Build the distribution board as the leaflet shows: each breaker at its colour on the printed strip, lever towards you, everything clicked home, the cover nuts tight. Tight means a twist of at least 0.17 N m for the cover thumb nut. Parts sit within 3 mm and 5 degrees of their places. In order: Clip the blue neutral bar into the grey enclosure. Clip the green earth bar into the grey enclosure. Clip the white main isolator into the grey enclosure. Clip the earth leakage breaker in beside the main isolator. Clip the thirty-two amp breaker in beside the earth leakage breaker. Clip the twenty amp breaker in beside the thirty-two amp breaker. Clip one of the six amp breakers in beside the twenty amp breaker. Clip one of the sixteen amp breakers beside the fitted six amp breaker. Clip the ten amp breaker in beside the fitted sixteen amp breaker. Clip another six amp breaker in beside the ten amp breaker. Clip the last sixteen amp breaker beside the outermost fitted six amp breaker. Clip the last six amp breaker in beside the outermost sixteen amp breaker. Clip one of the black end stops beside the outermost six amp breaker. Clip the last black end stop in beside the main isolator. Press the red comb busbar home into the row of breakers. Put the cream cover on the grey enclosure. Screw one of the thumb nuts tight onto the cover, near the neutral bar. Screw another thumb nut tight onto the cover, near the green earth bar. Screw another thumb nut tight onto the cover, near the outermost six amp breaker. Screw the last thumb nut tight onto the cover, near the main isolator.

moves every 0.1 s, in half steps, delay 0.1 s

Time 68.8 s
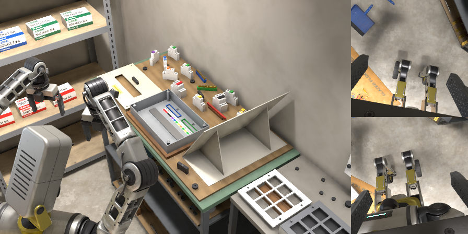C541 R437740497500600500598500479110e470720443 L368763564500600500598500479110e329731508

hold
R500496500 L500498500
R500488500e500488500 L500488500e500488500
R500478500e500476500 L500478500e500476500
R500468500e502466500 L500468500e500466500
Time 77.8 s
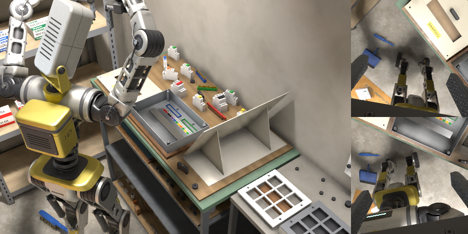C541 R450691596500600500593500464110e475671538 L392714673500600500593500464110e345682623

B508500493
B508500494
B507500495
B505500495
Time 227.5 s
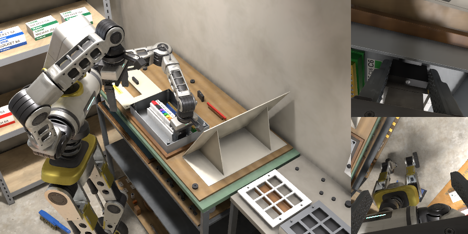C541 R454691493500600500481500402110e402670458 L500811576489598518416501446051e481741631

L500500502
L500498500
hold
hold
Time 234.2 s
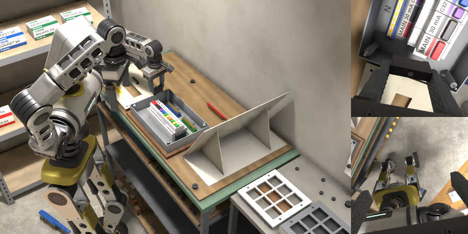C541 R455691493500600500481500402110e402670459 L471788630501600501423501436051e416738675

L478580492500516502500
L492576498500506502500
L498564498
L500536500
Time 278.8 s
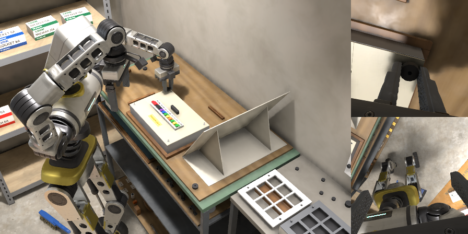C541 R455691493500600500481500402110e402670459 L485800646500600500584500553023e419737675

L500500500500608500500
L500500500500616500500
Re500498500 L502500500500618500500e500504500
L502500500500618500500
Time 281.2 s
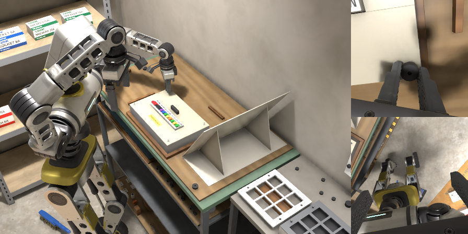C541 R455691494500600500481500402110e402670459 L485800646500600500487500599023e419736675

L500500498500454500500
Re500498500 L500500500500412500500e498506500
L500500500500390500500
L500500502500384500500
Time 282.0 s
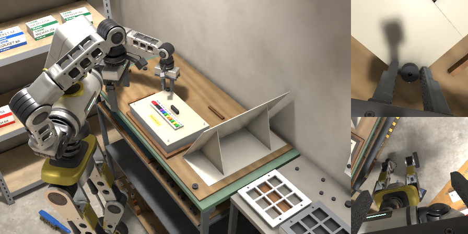C541 R455691493500600500481500402110e402670459 L485800646500600500406500533031e419736675

L500500500500382500500
L500500500500382500500
L500500500500382500500
L500500500500382500500
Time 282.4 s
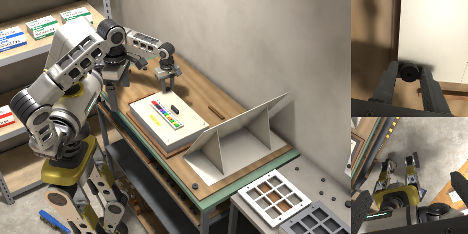C541 R455691493500600500481500402110e402670459 L485800646500600500415500447031e420736675

Re500498500 L500500500500382500500e498506500
L500500500500382500500
L500500500500382500500
L500500500500382500500
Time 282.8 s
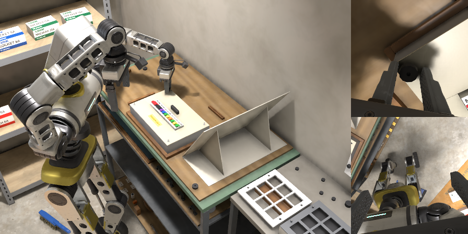C541 R455691493500600500481500402110e402670459 L485800646500600500487500401031e419737675

L500500500500382500500
L500500500500382500500
Re500498500 L500500500500382500500e498504500
L500500500500384500500
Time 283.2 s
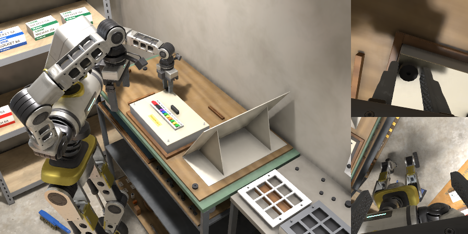C541 R455691493500600500481500402110e402670459 L485800646500600500569500428031e419736675

L500500500500384500500
L500500500500382500500
L500500500500384500500
L500500500500400500500
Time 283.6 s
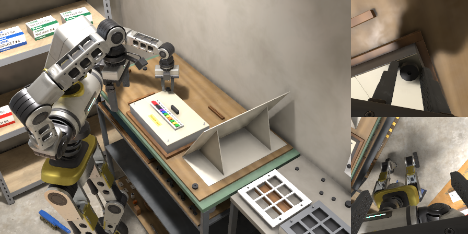C541 R455691493500600500481500402110e402670459 L485800646500600500600500508031e419736675

Re500498500 L500500500500422500500e498506500
L500500500500456500500
hold
L500500500500498500500
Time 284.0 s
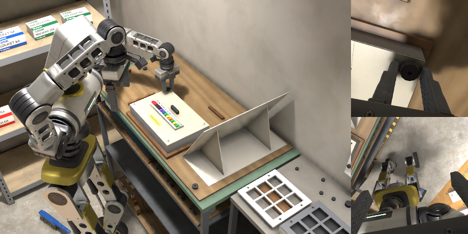C541 R455691493500600500481500402110e401670459 L485800646500600499579500561031e419737675

hold
L500500500500506500487
L500500500502532500500
L500500500502562500500
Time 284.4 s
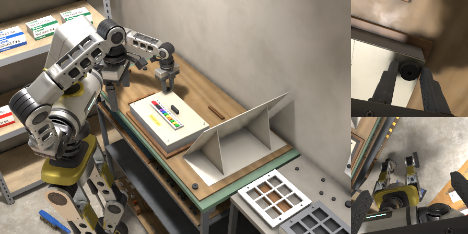C541 R455691493500600500481500402110e401670459 L485800646500600500580500560026e419737675

L500500500500590498500
L500500500500608498500
L500500500500616500494
L502500500500618500500e500502498
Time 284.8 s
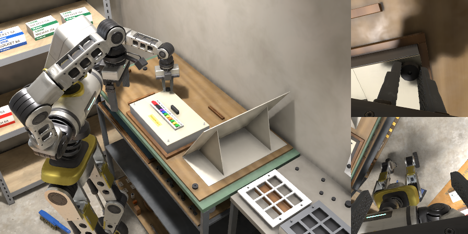C541 R455691493500600500481500402110e401670459 L485800646500600500600500502024e419736675

Re506502496 L502500500500618500500
L502500500500618500500
L502500500500618500500e502502500
L502500500500618500500
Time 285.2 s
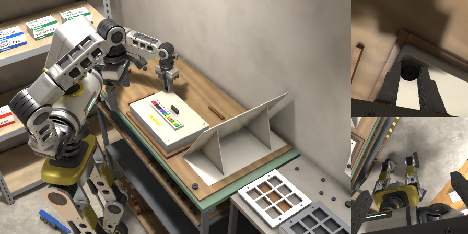C541 R455691494500600500481500402110e402670458 L484800646500600500565500424024e419736675

L502500500500618500500
L502500498500618500500
L502500498500618500500
Re500498500 L502500498500618500500e502506500
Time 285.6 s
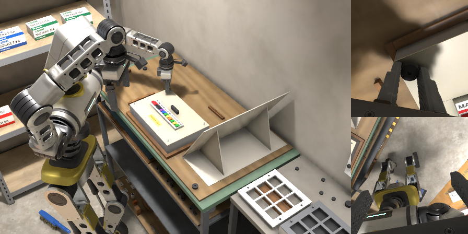C541 R455691494500600500481500402110e402671459 L484800646500600500482500402024e419736675

L502500498500618500500
L502500498500618500500
L502500496500618500500
L502500496500618500500
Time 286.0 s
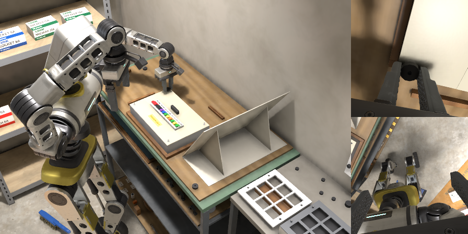C541 R455691494500600500481500402110e402670459 L485800647499600500412499452024e419736675

L502500496500620500500
L502500496498620500500
Re500498500 L500500496498618500500e500506500
L500500496500618500500
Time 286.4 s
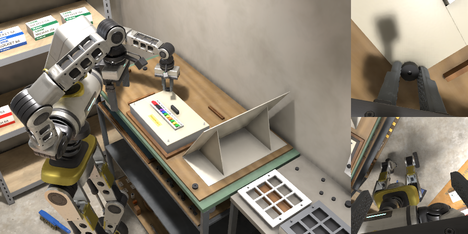C541 R455691494500600500481500402110e402670459 L485800647500600501407499538024e420736675

L500500496500618500500
L500500496500616500500
L500500498500600500500
L500500498500574502510
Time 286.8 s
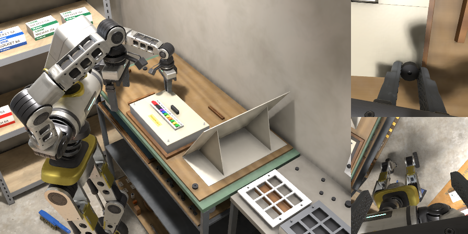C541 R455691494500600500481500402110e402670459 L485800646500600501470500595024e419736675

L500500498500514502507
L500500500500452500500
Re500498500 L498500500500412500500e496506500
L498500500500392500500
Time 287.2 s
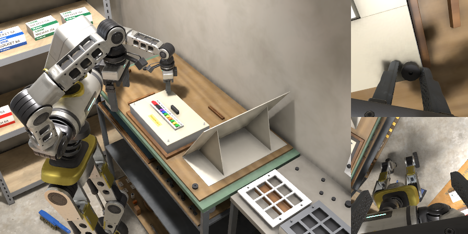C541 R455691493500600500481500402110e402670458 L485800646500600500483500599031e420736675

L500500500500384500500
L500500500500382500500
L500500500500382500500
L500500500500382500500
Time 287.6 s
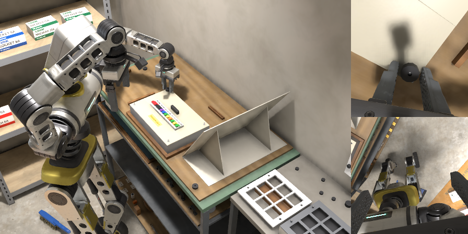C541 R455691493500600500481500402110e402670458 L485800646500600500415500553031e419736675

L500500500500382500500e500504500
L500500500500382500500
L500498500500382500500
L500500500500382500500
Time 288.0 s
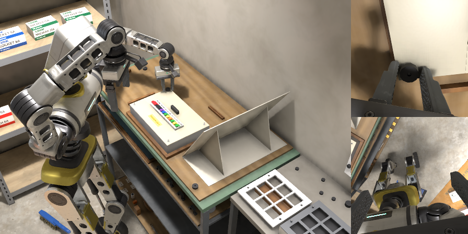C541 R455691493500600500481500402110e402671459 L485800646500600500405500468031e419736675

L500500500500382500500
Re500498500 L500500500500382500500e500506500
L500500500500382500500
L502500500500382500500
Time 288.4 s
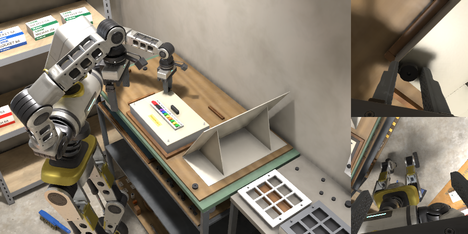C541 R455691493500600500481500402110e402670459 L485800646500600500466500406031e419736675

L500500500500382500500
L500500500500382500500
L500500500500382500500
Re500498500 L500500500500382500500e498506500
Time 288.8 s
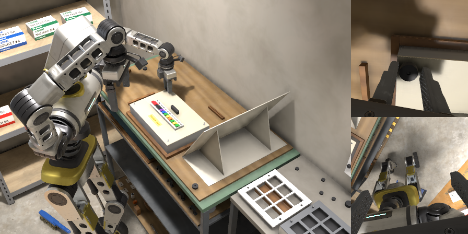C541 R455691493500600500481500402110e402670459 L485800646500600500551500414031e419736675

L500500500500382500500
L500500500500382500500
L500502500500382500500
L500500500500386498500
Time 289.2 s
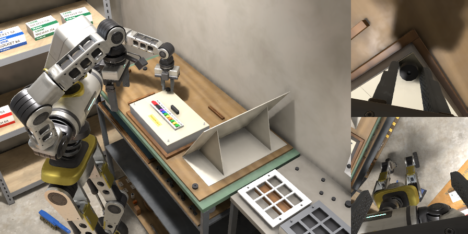C541 R455691493500600500481500402110e402670459 L485800646500600500599500486031e419737675

L500500500500402498500
L500500500500422500487
L500500500500456500500
L500500500500484500500
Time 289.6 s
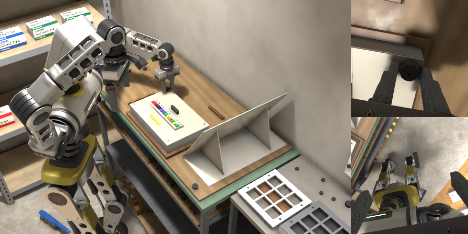C541 R455691493500600500481500402110e402670459 L485800646500600500583499556023e419736675

hold
hold
hold
Re500498500 L500500500500522500500e500508500
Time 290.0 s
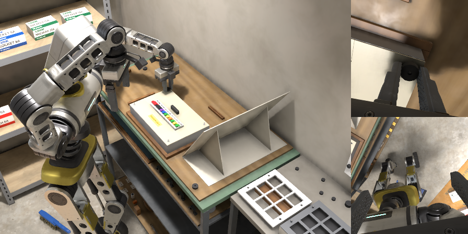C541 R455691493500600500481500402110e402670459 L485800646500600500578499562023e419736675

L500500500500548500500
L500500500500578500500
L500500500500604500500
L500500500500614500500
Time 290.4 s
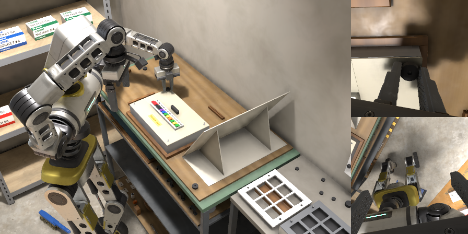C541 R455691493500600500481500402110e402670459 L485800646501600500598499522023e419737675

L502500500500616500500
L502500500500618500500
L502500500500618500500e502504500
L502500500500618500500
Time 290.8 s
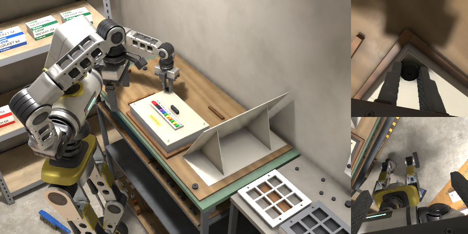C541 R455691493500600500481500402110e402670459 L485800646501600500579499439023e419736675

L502500500500618500500
L502500498500618500500
L502500498500618500500
Re500498500 L502500498500620500500e504504500
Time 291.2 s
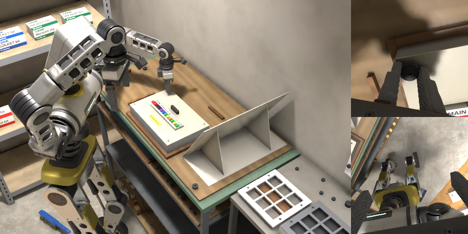C541 R455691494500600500481500402110e402670459 L484801646500600499503499400023e419736675

L502500498500620500500
L502500498500618500500
L502500498500618500500
L502500498500618500500
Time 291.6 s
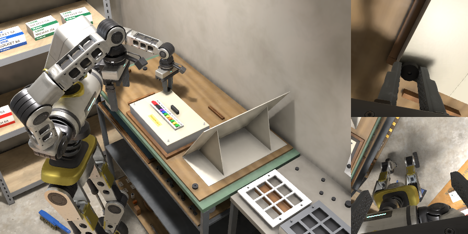C541 R455691494500600500481500402110e402670459 L485801647499600500424499435023e419736675

L502500496500618500500
Re500498500 L502500496500618500500e500506500
L502500496498618500500
L500500496498618500500
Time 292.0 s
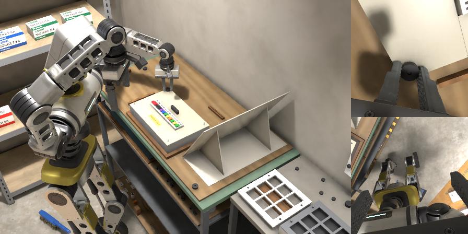C541 R455691494500600500481500402110e402670459 L485801646499600501402499518023e420736675

L500500500500614500500
L502500500500590500500
L502500500500562500500
L502500500500534500500
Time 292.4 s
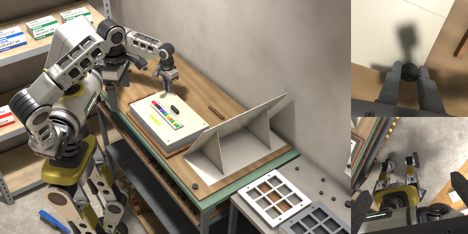C541 R455691493500600500481500402110e402670459 L485801646499600501439499579023e420736675

hold
hold
L502500498500520500500
L502500498500536500500
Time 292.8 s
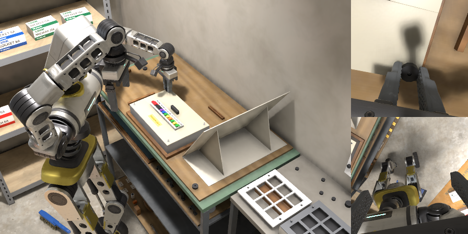C541 R455691493500600500481500402110e402670459 L485801646499600501447499585022e420736675

L502500498498542500500
L502500498498540500500
L502500498500526498500
hold
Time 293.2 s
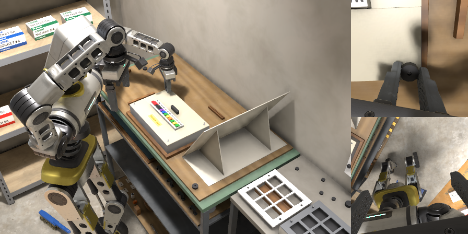C541 R455691494500600500481500402110e402670459 L485801646499600500472499596024e420736675

hold
L500500498500502500510
hold
hold
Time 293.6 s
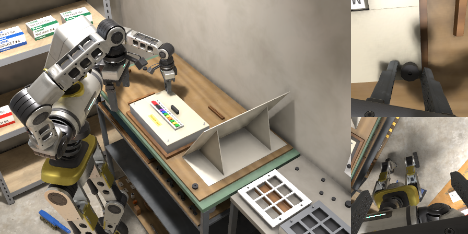C541 R455691493500600500481500402110e402670459 L485801646500600501474499596034e419736675

hold
L500496500
L504474498500494500500
L510448492500482500500
L522436480500456500500
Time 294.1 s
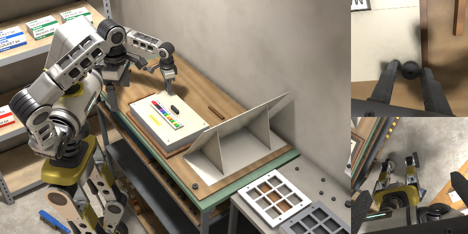C541 R455691493500600500481500402110e402670459 L485798646500600501472499596034e420736675

L536440466500432500508
L546456460500418502500
L548474458500410500500
L548488458500408500500
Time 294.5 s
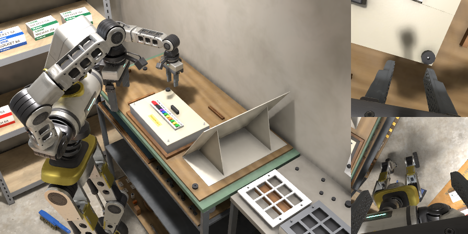C541 R455691493500600500481500402110e402670459 L492786639500600501433499574042e429736674

Re500498500 L548496456500408500500e562492479
L550498456500408500500
L550498458500408498500
L546502456500408500500
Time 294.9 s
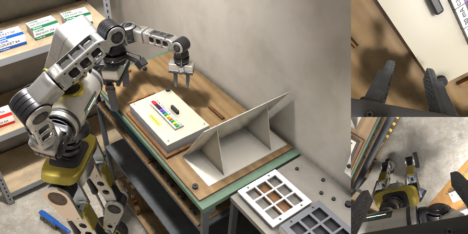C541 R455691493500600500481500402110e402670459 L503784630499600500401499514042e443734669

L548500456500408500500
L548500458500408498500
L548500458500410498500e548488466
L548500456500410500500e548490464
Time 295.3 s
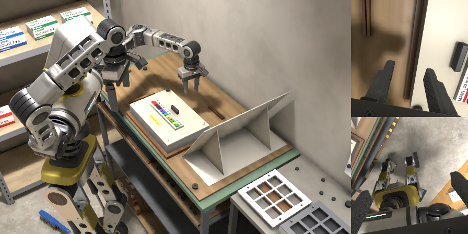C541 R455691493500600500481500402110e402670459 L513784620499600500415500447042e455734662

L550500456500408500500e548496460
L548502458500408500500e546498458
L548500458500408498500e544494456
L548502458500408498500
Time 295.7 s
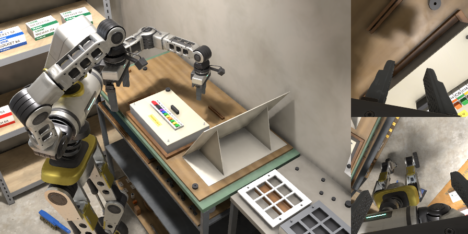C541 R455691493500600500481500402110e402670459 L524784611499600500468499405042e466733653

L550508456500410498500
L550522456500410498500
L548536458500410500500
L540558464500422500500
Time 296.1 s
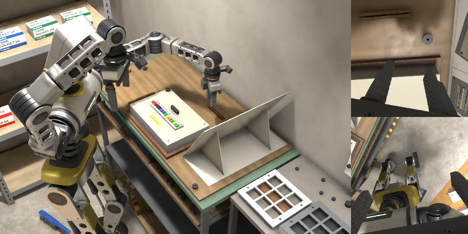C541 R455691493500600500481500402110e402670459 L535786601500600500535500406042e475733642

L532574472500440498500
L518576486500464498500e512528476
L506566494500484500500e506522486
L502538498
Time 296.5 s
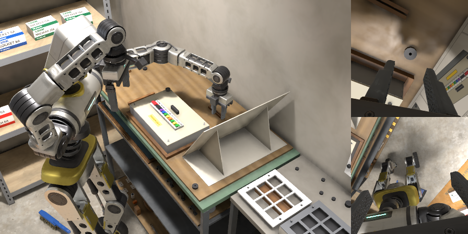C541 R455691493500600500481500402110e402670459 L541801595500600500573500432042e481739633

hold
hold
hold
L500500500
hold
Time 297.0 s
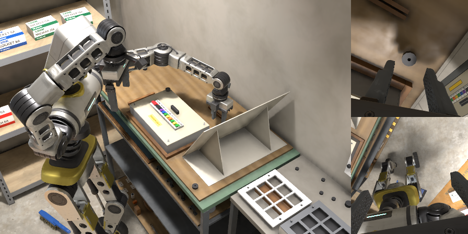C541 R455691493500600500481500402110e402670459 L542806594500600500574500433042e481741632

L500500500500488498500
L500500500500468498500
L498510502500454500500
L498528502500452500500
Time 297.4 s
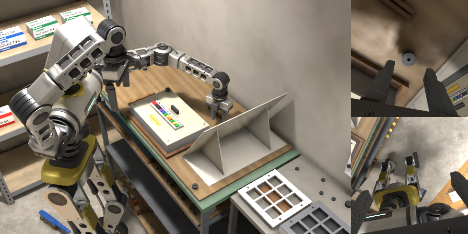C541 R455691493500600500481500402110e402670459 L542806594501600500584499446042e481741632

L500544500500464500500
L500554500500482500500
L500544500500496500491
L500520500
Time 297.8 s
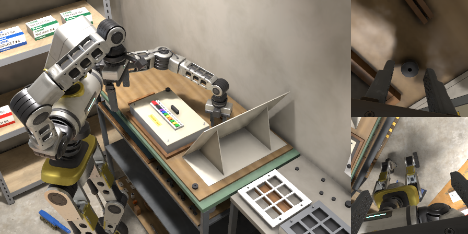C541 R455691493500600500481500402110e402670459 L541816595500600500594500465039e481745631

hold
hold
L500500500500500500467
hold
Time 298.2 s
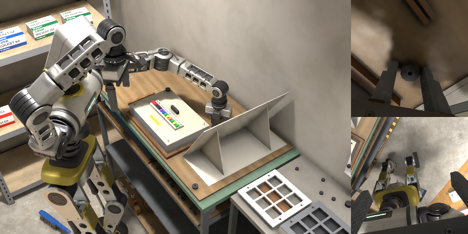C541 R455691493500600500481500402110e402670459 L541817595500600500594500465023e481747631

hold
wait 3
L500470500e498480506
L500438500e498466510
L500410500500498500500e498458512
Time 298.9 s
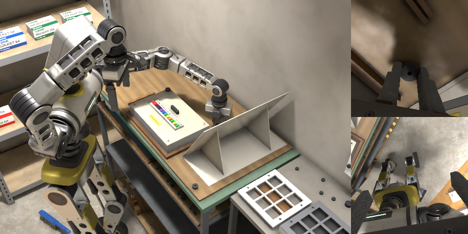C541 R455691494500600500481500402110e402670459 L542812595501600500594499465023e481745631

L496396496500496500500e500454510
L484392490500482500500
L466402480500466500500
L442436465500442502500
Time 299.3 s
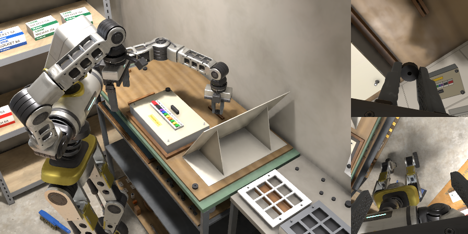C541 R455691493500600500481500402110e402670459 L539791593501600500597499474023e480735634

L426476453500424502500
L440518463500438500500e494502512
L466544478498464500500e496508508
L486538492498484502500e498510504
